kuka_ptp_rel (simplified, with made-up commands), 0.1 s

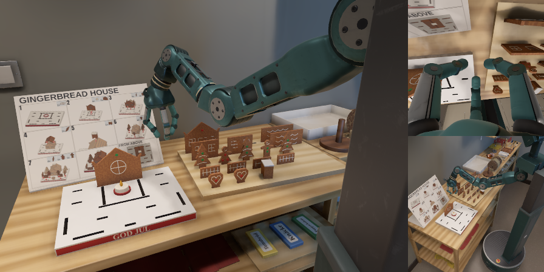R joints -37 54 65 22 -91 144, 525 373 133, -2 -9 -100, -19 -98 9, 34, tips 0 -25 152, 22 13 152, -22 13 152. Torso joints 635. Base. Camera -325 243 448, 93 0 -36, -1 -100 -2

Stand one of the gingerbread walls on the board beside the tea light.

PTP_REL {A1 3.23, A2 -1.37, A3 1.94, A4 2.15, A5 -0.84, A6 -2.09}
GRIP(34.1)
